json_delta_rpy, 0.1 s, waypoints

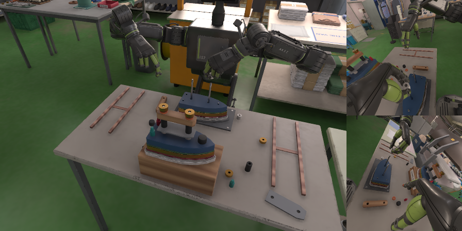R 470 -192 223, -5 2 -100, 40 92 0, 96, tips 15 -12 123, 24 104 125, 6 106 125, -10 40 66, -21 39 60. L 422 66 220, -29 -26 -92, -64 77 -1, 12, tips 16 -31 124, 25 -58 126, 7 -58 125, -10 -43 56, -22 -42 51. Base. Camera 1228 191 667, -72 -26 -64, -34 94 0

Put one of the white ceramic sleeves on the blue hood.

{"right": {"position": {"x": 0.1, "y": -0.1, "z": 0.0}, "rotation": {"roll": 0.0, "pitch": -0.8, "yaw": 0.0}, "index": {"index_x": 0.0, "index_y": 2.5, "index_z": -0.7}, "middle": {"middle_x": 0.2, "middle_y": 0.8, "middle_z": 0.1}, "ring": {"ring_x": 0.1, "ring_y": 0.1, "ring_z": 0.1}, "little": {"little_x": 0.2, "little_y": -0.1, "little_z": 0.0}}, "left": {"position": {"x": 0.0, "y": 1.1, "z": -23.9}, "grip": 0.00, "thumb": {"thumb_x": 2.4, "thumb_y": -17.7, "thumb_z": -5.7}, "index": {"index_x": -3.0, "index_y": 11.1, "index_z": -4.1}, "middle": {"middle_x": -0.6, "middle_y": 6.2, "middle_z": -3.0}, "ring": {"ring_x": -0.1, "ring_y": -0.2, "ring_z": 0.0}, "little": {"little_x": 0.8, "little_y": 0.9, "little_z": 0.6}}, "base": {"forward": 0.1, "left": 0.6, "turn_left": 0.0}}
